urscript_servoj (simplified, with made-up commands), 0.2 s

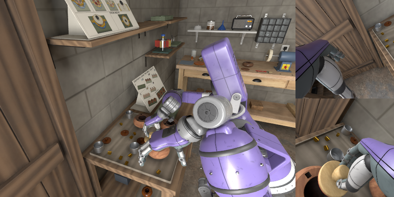R joints 109 27 -69 122 50 -102 75, 481 -10 964, 0 0 -100, 99 12 0, 27, tips 14 23 124, 24 66 125, 6 64 126, -10 43 56. L joints 143 80 -52 114 97 -112 35, 370 350 1202, 0 0 -100, -100 0 0, 96, tips 15 12 123, 21 -106 124, 4 -106 125, -13 -107 122. Torso joints 359. Base. Camera 336 680 1592, 20 -85 -49, -98 -22 -2
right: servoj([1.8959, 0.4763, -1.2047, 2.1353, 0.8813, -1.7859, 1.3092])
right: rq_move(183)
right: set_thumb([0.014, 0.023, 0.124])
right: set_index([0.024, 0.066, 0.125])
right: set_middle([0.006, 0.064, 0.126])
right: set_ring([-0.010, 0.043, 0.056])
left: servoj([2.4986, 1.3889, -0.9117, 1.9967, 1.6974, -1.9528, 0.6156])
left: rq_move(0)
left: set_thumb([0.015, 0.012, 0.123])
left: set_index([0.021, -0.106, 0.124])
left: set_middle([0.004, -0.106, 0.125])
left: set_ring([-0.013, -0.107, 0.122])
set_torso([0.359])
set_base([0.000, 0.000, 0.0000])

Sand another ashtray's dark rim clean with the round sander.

right: servoj([1.9098, 0.5874, -1.1735, 2.1949, 0.9632, -1.6950, 1.1843])
right: rq_move(223)
right: set_thumb([0.017, 0.050, 0.116])
right: set_index([0.021, 0.054, 0.121])
right: set_middle([0.006, 0.052, 0.121])
right: set_ring([-0.010, 0.042, 0.056])
left: servoj([2.5015, 1.3859, -0.9102, 1.9950, 1.6978, -1.9562, 0.6170])
set_base([0.000, 0.000, -0.0001])
